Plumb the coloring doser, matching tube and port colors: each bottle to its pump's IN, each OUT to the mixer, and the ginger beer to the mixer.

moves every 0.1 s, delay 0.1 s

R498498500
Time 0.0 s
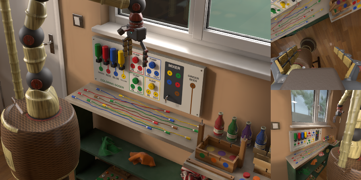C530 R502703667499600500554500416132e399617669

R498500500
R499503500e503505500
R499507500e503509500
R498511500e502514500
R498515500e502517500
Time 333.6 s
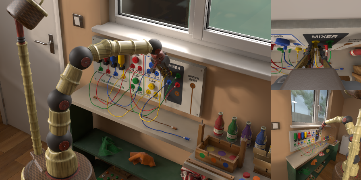C530 R547763748531583547584500445012e438695660

R500499499
hold
R496494493
R493488487
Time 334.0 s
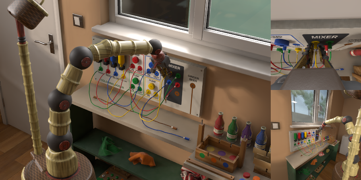C530 R547763748531583547584500445019e437695659

R492484477500503501500
R495483467498508502500
R504487463497512503500
R513494464496515504500
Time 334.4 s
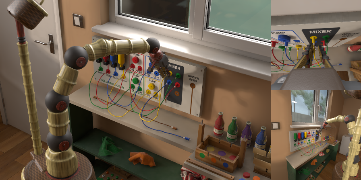C530 R545757738533584543579500439019e432692654

R519502467495517505500
R520507471496517505500
R519512473497517505500
R516516474497517506500
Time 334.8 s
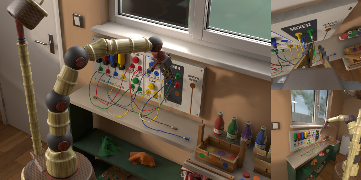C530 R553759725536588530562502422019e436693655

R515519476498517506500
R514523478499517506500
R514526479499517506500
R513526479499517507500
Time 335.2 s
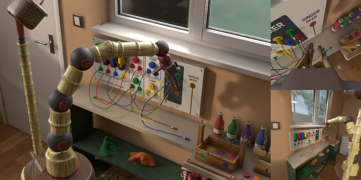C530 R560769715534592519540505408019e443696657

R513526479499517507500
R513526479499517506500
R513526480499517506500
R512525480499517506500
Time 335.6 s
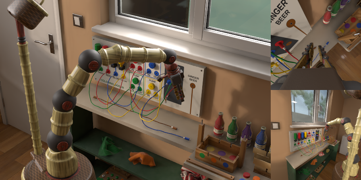C530 R566781706528596510515506401019e452700659

R513525480499517506500
R513525480500516506500
R512526480500516506500
R512525479499517506500
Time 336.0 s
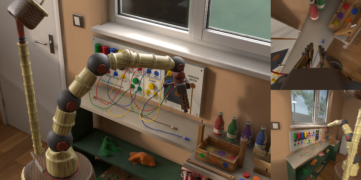C530 R572792698520598503489506401019e462705660

R512525480499517506500
R512526481499517506500
R510527484500516506500
R508529487501516506500
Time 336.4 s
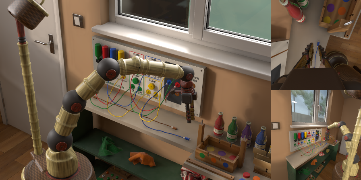C530 R577804690510599498464502407019e473713660

R505528490501516505500
R502528494502515504500
R500523498502512503500
R499517499501509503500
